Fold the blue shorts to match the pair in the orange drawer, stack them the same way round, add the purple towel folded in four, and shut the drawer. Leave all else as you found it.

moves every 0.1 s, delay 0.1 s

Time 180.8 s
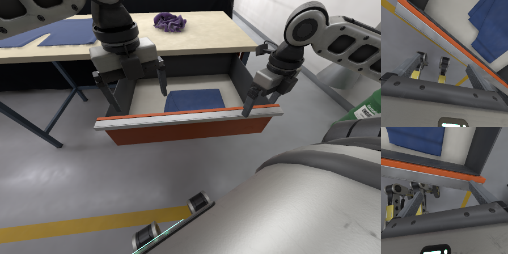C552 R554576328500600500587500550110e614537291 L469559316500600500587500550110e415515270 E470552

hold
E510492
E536473
E567449
E589433
E591431
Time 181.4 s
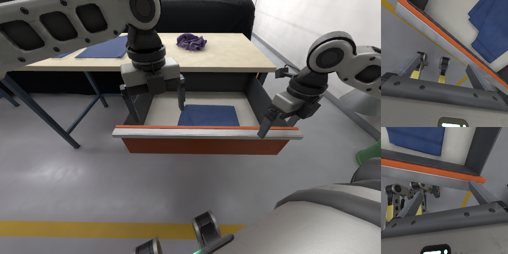C545 R570579315500600500594500534110e623540269 L484562319500600500594500534110e423518282 E480544

E570447
hold
hold
hold
hold
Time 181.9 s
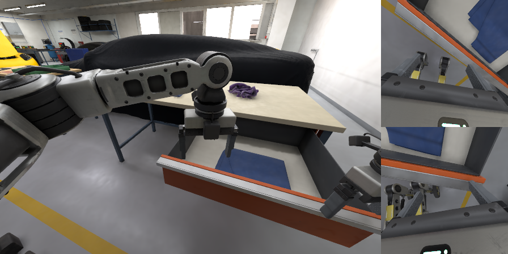C532 R592584290500600500600500506110e629545230 L510567318500600500600500506110e441522300 E497532

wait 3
R500499500 L500499500
R500496500e500496500 L500496500e500496500
R500490500e500490500 L500490500e500490500
R500486500e500485500 L500485500e500485500
R500482500e500482500 L500482500e500482500
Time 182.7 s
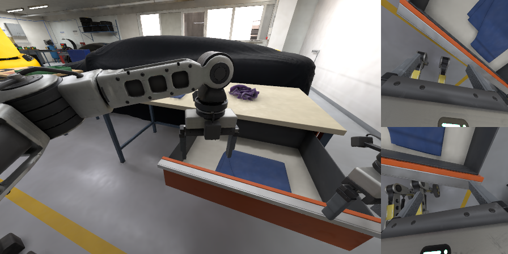C532 R592583289500600500600500505110e629545230 L511566318500600500600500505110e441523300 E497532

R500478500e500480501 L500478500e500479500
R500474500e500478501 L500474500e501477500
R500475500e500477501 L500475500e500477500
R500477500e500477500 L500477500e500477500
R500477500e500477500 L500478500e500477500
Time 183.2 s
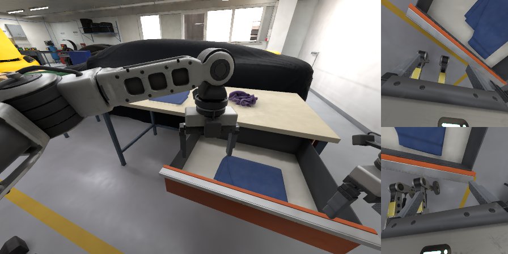C532 R592582289500600500600500505110e629546230 L511565318500600500600500505110e442523300 E497532

R500477500e500477500 L500478500e500477500
R500478500e500478500 L500479500e500478500
R500479500e500479500 L500479500e500479500
R500480500e500479500 L500480500e500479500
R500479500e500479500 L500479500e500479500
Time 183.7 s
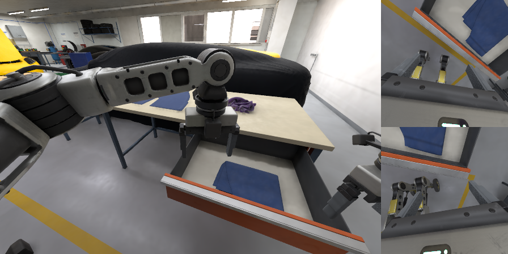C532 R592582289500600500600500505110e629546230 L511565318500600500600500505110e442523300 E497532

R500478500e500479500 L500478500e500479500
R500478500e500478500 L500478500e500479500
R500481500e500479499 L500480500e500479500
R500481500e500479500 L500480500e500479500
R500480500e500480500 L500480500e500480500
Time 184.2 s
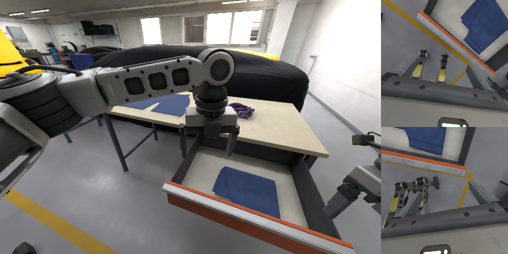C532 R592582289500600500600500505110e629546230 L511565318500600500600500505110e442523300 E497532

R500479500e500480500 L500480500e500480500
R500479500e500480500 L500480500e500480500
R500480500e500480500 L500480500e500480500
R500481500e500480500 L500480500e500480500
R500480500e500480500 L500480500e500480500
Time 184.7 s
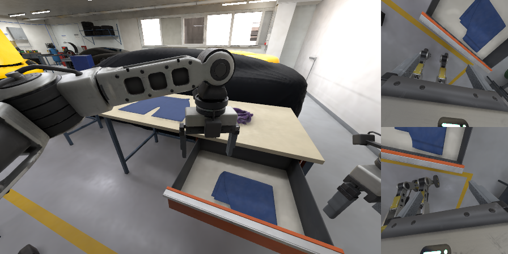C532 R592582289500600500600500505110e629545230 L511565318500600500600500505110e442523300 E497532

R500480500e500480500 L500480500e500480500
R500482500e500480499 L500483500e500481500
R500487500e500481498 L500487500e499484501
R500492500e500488498 L500492500e500490501
L500496500e500495500
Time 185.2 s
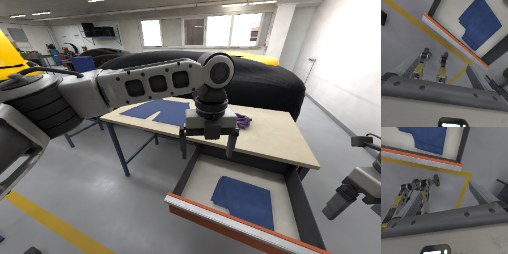C532 R592584289500600500600500505110e629546230 L511567318500600500600500505110e442523300 E497532

hold
hold
hold
hold
E498501
E482514
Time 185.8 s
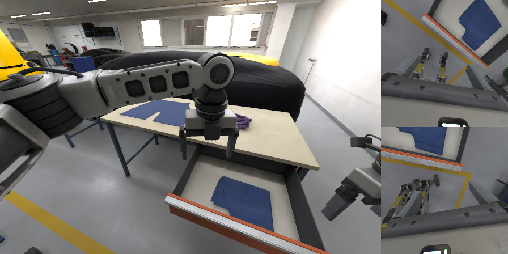C532 R592584289500600500600500505110e629545230 L511567318500600500600500505110e441522300 E497532

L500500500 E454534
E428554
E417562
E429553
hold
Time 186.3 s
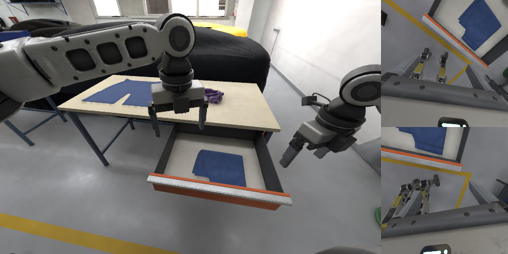C542 R574580311500600500596500530110e625541263 L488563319500600500596500530110e425518285 E483542

hold
hold
hold
hold
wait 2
E505503
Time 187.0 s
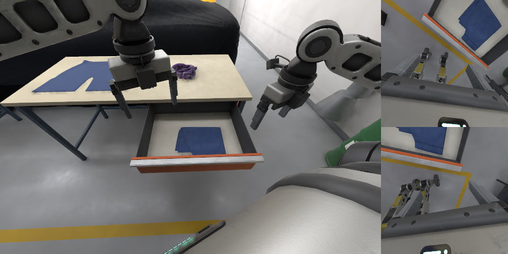C549 R561577323500600500590500544110e618538282 L475560318500600500590500544110e418516275 E474549

E526512
E557525
E591540
E616551
E626555
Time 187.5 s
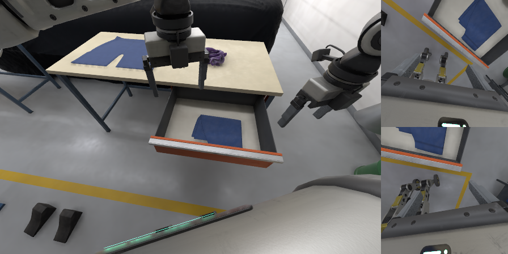C555 R582575306500600500598500519110e627536252 L498558323500600500598500519110e432514296 E489555

E618551
E593541
E558525
hold
hold
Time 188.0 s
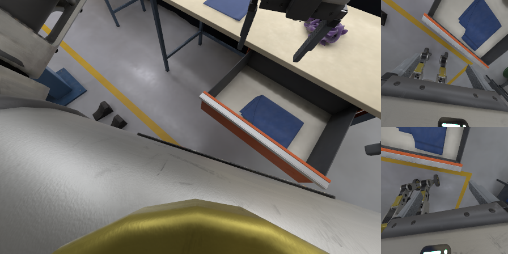C569 R608571258500600500595500468110e621532189 L544554315500600500595500468110e473510325 E519568

hold
hold
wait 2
R499500502500496500500 L489501503501499500500
R498499503500491500500 L478502506
R496498505500487500500 L466504509502498499500
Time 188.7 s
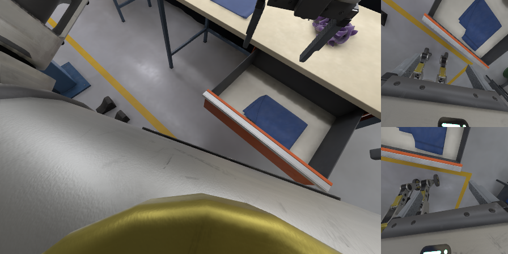C569 R608571256500600500595500468110e619532187 L543554315500600501594500466110e473510326 E520569

R496499507500484500500 L459505511503497499500
R496499508500483500500 L455505512503497500500
R496499507500483500500 L455505512502497500500
R496499507500482500500 L455505512502497500500e452503502
R495499507500482500500 L455505512503497500500e454501498
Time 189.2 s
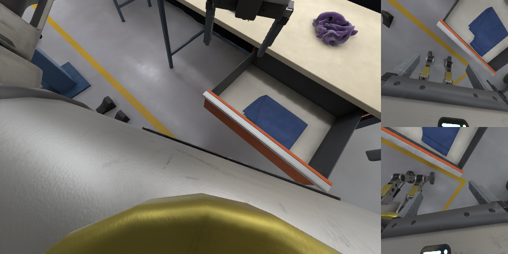C569 R607571260500600500600500496110e622529191 L522557321501600505596500471110e451512331 E520569

R495499507500483500500 L455505512503497500500
R496499507500483500500 L456505512502497499500
R496499508500483500500 L456504512502497499500
R496499507500483500500 L455505512503498500500
R496499507500482500500 L455505512503497500500
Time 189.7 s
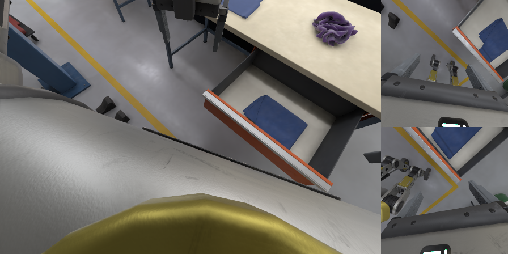C569 R604570264500600500596500529110e623526195 L498559327503599510597500476110e425515327 E520569

R496499507500482500500 L455505512503497500500
R496498508500483500500 L455505512503497500500
R496498507500483500500 L455505512503497500500e460504471
R496499507500483500500 L455504512503497500500
R496500507500483500500 L457504511503497500500
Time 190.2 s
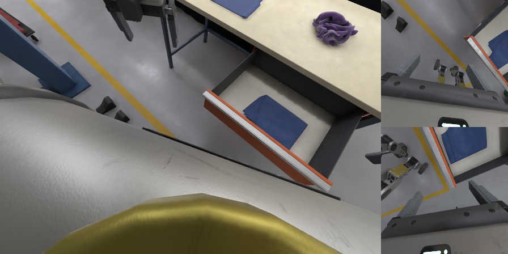C569 R602569268500600500581500559110e625522200 L473562334503599516598500481110e401519314 E520569

R497500506500486500500 L466504509502498500500
R498499504501491500500 L477503507501498500500
R499499502501496500500 L489501504
L497500501
hold
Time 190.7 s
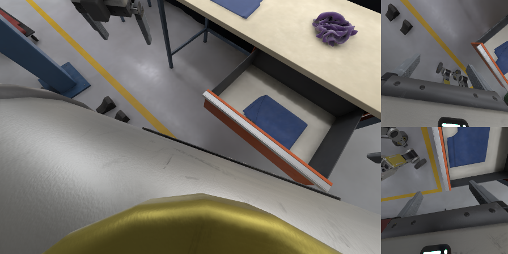C569 R600569270500600500566500575110e625519203 L457564338503598519599500485110e389522302 E520569

hold
E495492
E483468
L500500500 E467435
E453406
E447393
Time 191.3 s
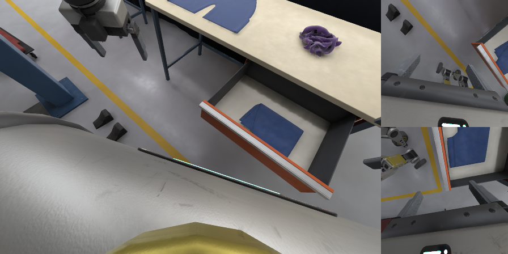C563 R598571274500600500562500579110e627521208 L451566333501598519600500491110e385523293 E517562

E450400
E463426
hold
hold
hold
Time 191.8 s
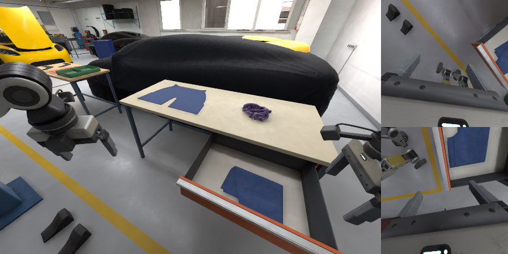C536 R586580291500600500542500591110e629530233 L429575314497598519599500514110e375532260 E503536

hold
hold
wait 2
B500500502
B500500509
B500500520
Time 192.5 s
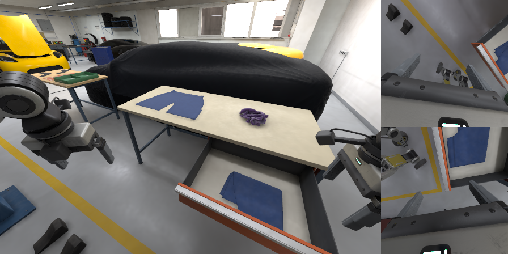C535 R585580291500600500541500591110e629531234 L428575313497598519599500515110e374533259 E503534

L499500499 B500500531
B500500541
R499500500 B500500550
R499500501 B500500557
L499500500 B500500564
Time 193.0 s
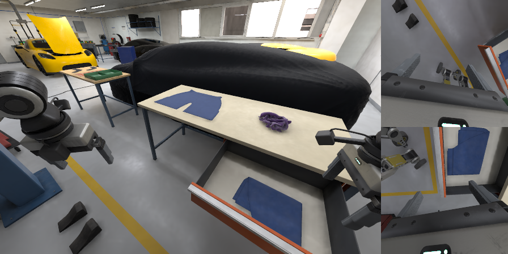C535 R585580291500600500541500591110e630531231 L428575313497598519599500515110e375533261 E503534

B500500570
R500500500500499500500 B500500575
B500500578
B500500579
B500500579
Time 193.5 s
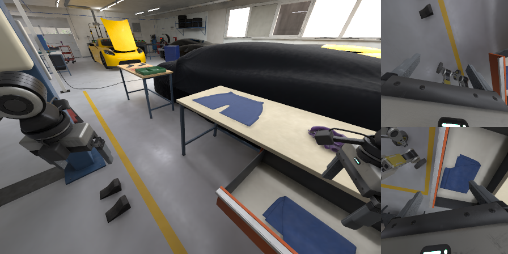C535 R585580292500600500540500592110e630530231 L428575313497598519599500515110e375533262 E503534

B500500578
B500500575
B500500571
B500500565
B500500559
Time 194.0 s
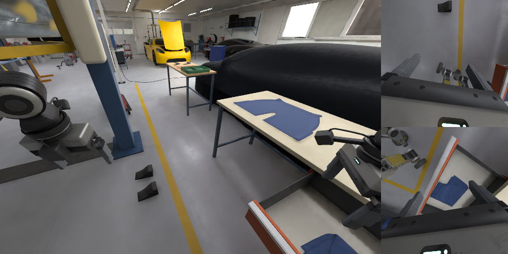C535 R585580292500600500540500592110e630530231 L428575313497598519599500515110e375533261 E503534

B500500551
B500500542
L501500500 B500500532
R501500499 B500500522
R501500499500501500500 B500500512
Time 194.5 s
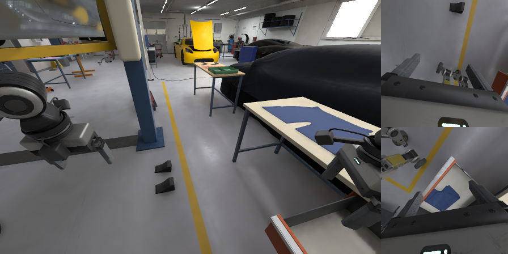C535 R585580292500600500540500592110e630530234 L428575313497598519599500515110e374533259 E503534

L501500501 B502500504
B509500500
B519500499
B529500500
R500501501 B538500500
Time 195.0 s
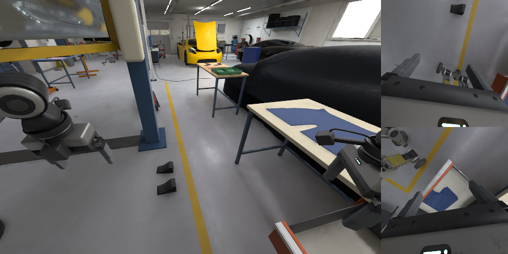C535 R585580291500600500541500591110e629531233 L428575313497598519599500515110e374533257 E503534

B546500500
B553500500
B559500500
B564500500
B567500500
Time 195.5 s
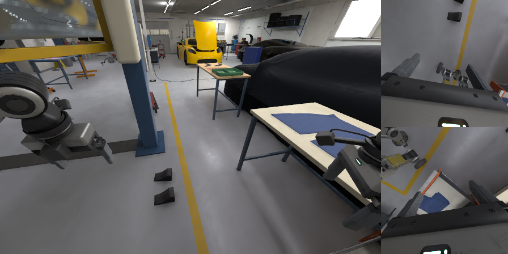C535 R585580291500600500541500591110e629531231 L428575313497598519599500515110e374533255 E503534

B568500500
B568500499
B567500499
B564500500
B560500500
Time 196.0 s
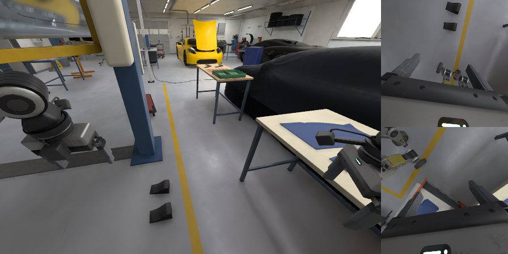C535 R585580291500600500541500591110e629531230 L428575313497598519599500515110e374533255 E503534

B554500500
B547500500
B540500500
B531500500
B522500500
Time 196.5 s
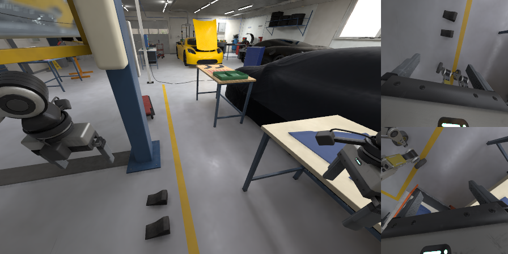C535 R585580291500600500541500591110e629531232 L428575313497598519599500515110e374533256 E503534

B512500500
B505500498
B505500490
B512500478
B520499466
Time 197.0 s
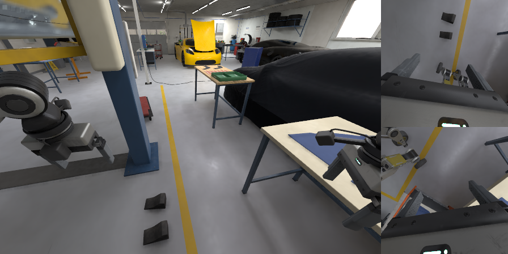C535 R585580291500600500541500591110e629531235 L428575313497598519599500515110e374533257 E503534

R501501502 B527499455
L501500501500501500500 B532498445
R501500500 L501500501 B537498437
R501500500 B540498431
B543497427
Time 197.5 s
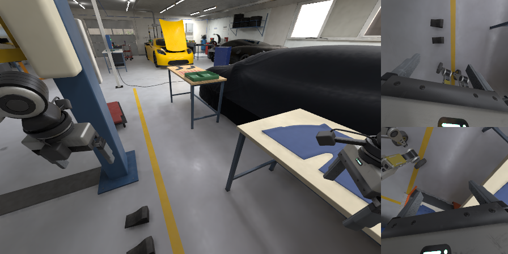C535 R586580291500600500541500591110e629531235 L429575313497598520599500514110e373533253 E503534

B544497424
L501500500 B545497423
B544497424
B542497428
B538497433
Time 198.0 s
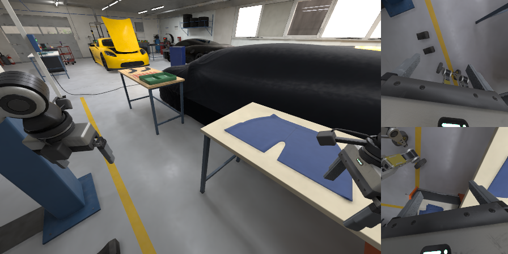C535 R586580291500600500541500591110e629531235 L429575313497598519599500514110e373533253 E503534

B534498440
B530498448
B524499458
L499500499 B517500470
R499500499 B510500482
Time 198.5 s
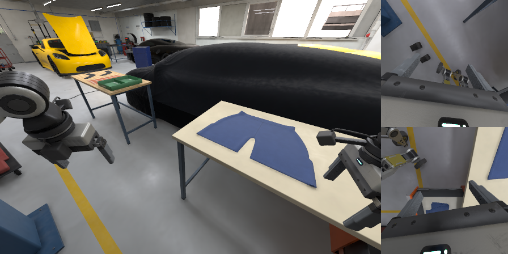C535 R586580291500600500541500591110e629531234 L429575313497598519599500514110e374533256 E503534

B505500493
R499500500 B508500499
L500500499 B517500499
L500500501500499500500 B530500497
B542500496
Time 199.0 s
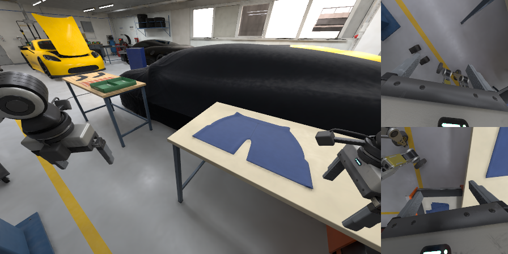C535 R585580291500600500541500591110e629531233 L428575313497598520599500515110e374533257 E503534

L500501502 B551500496
B558500495
B562499494
B565499494
B565500494
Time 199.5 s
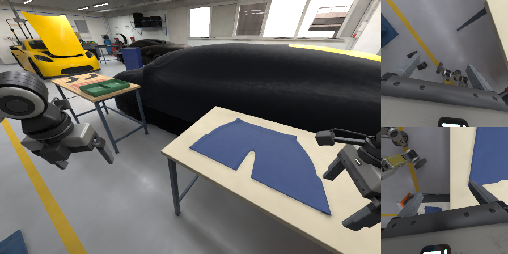C535 R585580291500600500541500591110e629531231 L428575313497598520599500515110e374533254 E503534

B563500494
B558500495
B551500496
B543500496
B533500497
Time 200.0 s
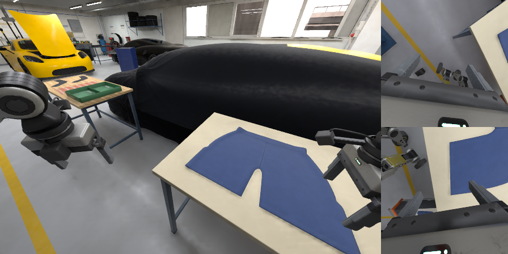C535 R585581291500600500541500591110e629531232 L428575313497598519599500515110e374533255 E503534

B522500498
B510500499
hold
hold
B502500497
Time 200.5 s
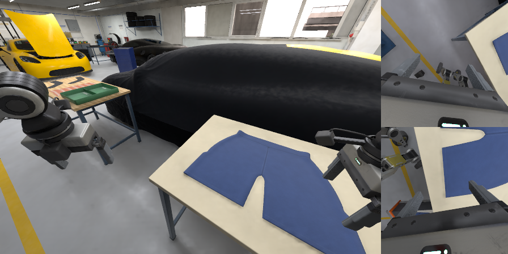C535 R585580291500600500541500591110e629531234 L428575313497598519599500515110e374533259 E503534

B511500486
B523499469
R501501501 L501501502 B534499453
L502501503 B541498441
B544498436
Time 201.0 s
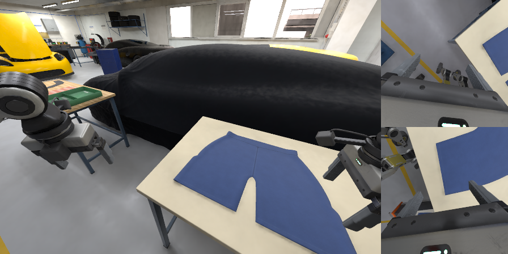C535 R586580291500600500541500591110e629531235 L429575313497598520599500515110e373533253 E503534

R501500500 B543497437
B538498445
B529499458
B517500475
R498499499 L499499498 B505500490
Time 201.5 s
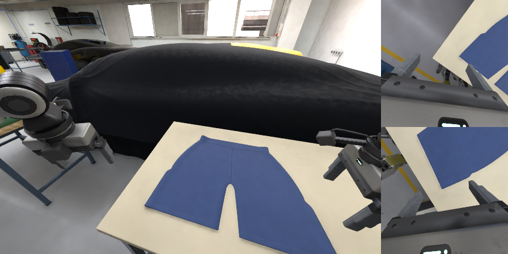C535 R586581291500600500541500591110e629531233 L429575313497598519599500515110e374533256 E503534

L499499497 B499499492
B498499484
B500500471
B501501460
R500500500 L500500501 B501500451
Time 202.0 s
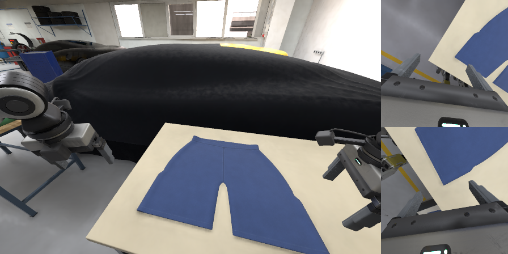C535 R585580291500600500541500591110e629531236 L428575313497598520599500515110e374533256 E503534

R501500499 B500500443
B500500435
L501500500 B500500430
B500500426
B500500422
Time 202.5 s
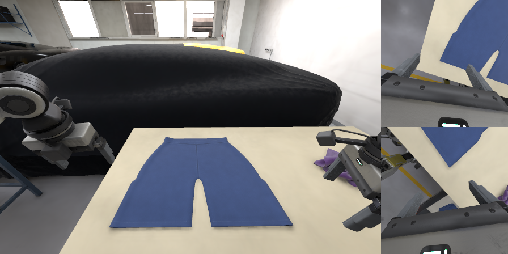C535 R586580291500600500541500591110e629531237 L429575313497598519599500515110e373533255 E503534

B500500420
B500500421
B500500423
B500500426
B500500431
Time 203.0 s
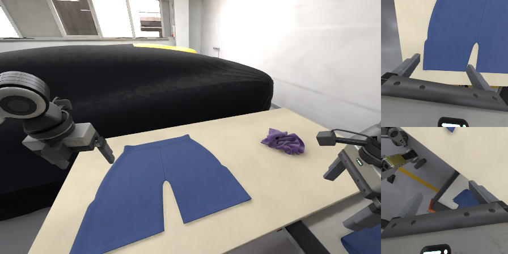C535 R586580291500600500541500591110e629531237 L429575313497598519599500515110e373533255 E503534

B500500437
B500500444
B500500452
B500500462
L499500500 B500500472
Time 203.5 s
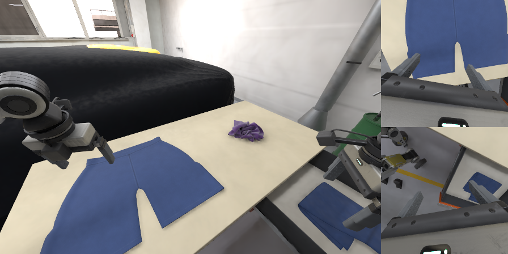C535 R586580291500600500541500591110e629531236 L429575313497598519599500515110e374533257 E503534

B500500482
R499500501 L499500499
hold
hold
hold
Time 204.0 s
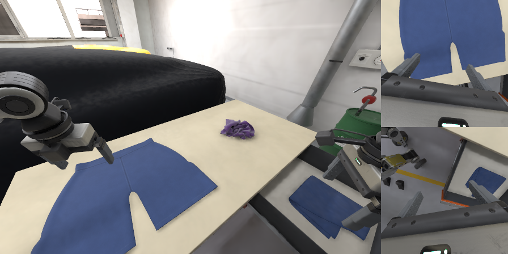C535 R585580291500600500541500591110e629531234 L428575313497598520599500515110e374533258 E503534

hold
E509505
E531518
E558533
E575543
E569539
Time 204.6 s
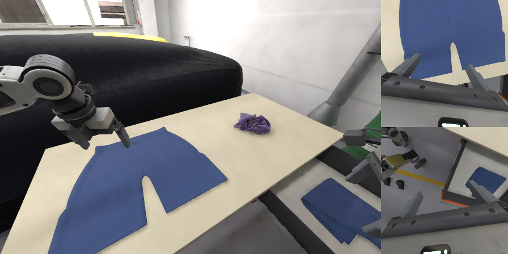C540 R594579278500600500554500584110e629529216 L442573323500598520600500501110e380531277 E511539

E545525
hold
hold
hold
hold
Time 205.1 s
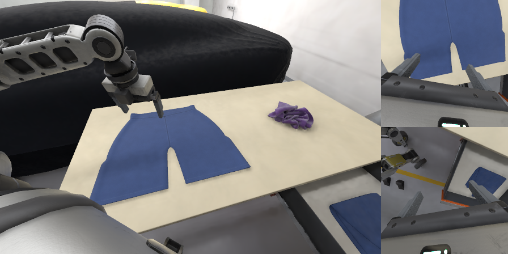C546 R602576260500600500570500572110e624526191 L462571334504598519598500480110e392529301 E523546

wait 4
R501500500500502500500
R503501499501503501500
R504502499501504502500
R505502499501506502500
R506502498501508502500
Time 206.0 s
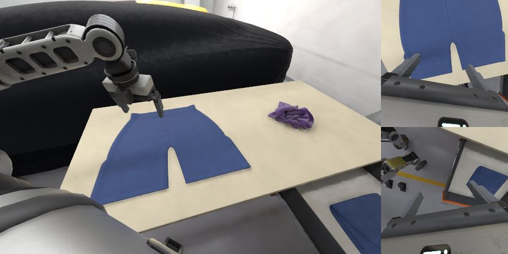C546 R603577259498600501573500568110e623528190 L462571334504598520598500480110e392529301 E523546

R507503498501508502500
R507504498501509503500
R507505499502510504500
R506506499502511505500
R505508500502512506500
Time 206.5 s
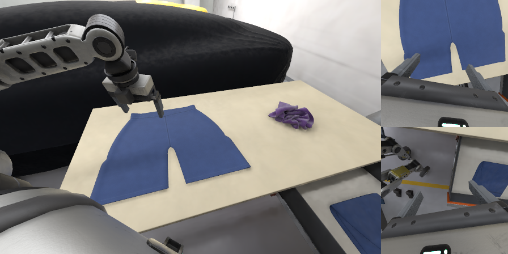C546 R607579258493600505584503554110e622531186 L462571334504598519598500480110e392529301 E523546

R504509502503512507500
R503510503503513508500
R501511505502512509500e496531498 Le500500501
R499512508502512509500e496539500
R494514514503512511500e496543505
